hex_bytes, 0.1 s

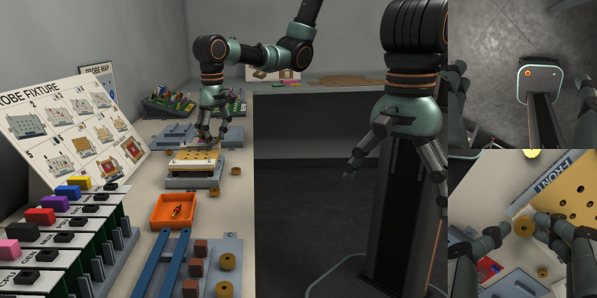R -36 265 820, 0 100 0, -70 0 -71, 27, tips 0 -22 145, 12 21 146, -12 21 146. L 250 234 423, 0 100 0, -61 0 79, 126, tips 0 75 145, 12 -74 147, -12 -74 147. Base. Camera 348, -2 35 94, 100 5 0

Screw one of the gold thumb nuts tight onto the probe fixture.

7FA8048007FF80054BCA2800800800800800800800800800800800800800800800000800800800800800800800800800800800800
